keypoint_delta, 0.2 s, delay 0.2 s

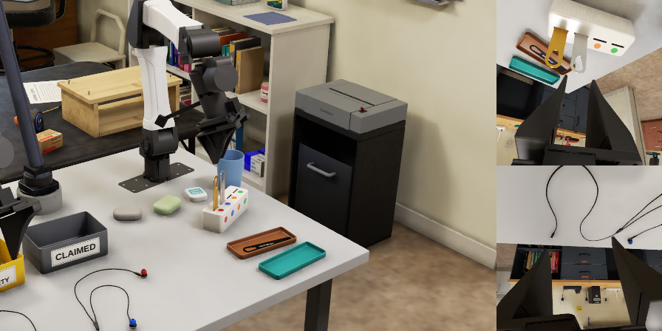R -414 775 1255, 39 85 -35, 54 10 84, 75. L -40 737 1656, 39 91 -14, 34 -1 94, 29. Camera 1694, 2 42 91, 100 -4 0

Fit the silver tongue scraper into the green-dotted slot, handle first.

L504508503500501491495500493
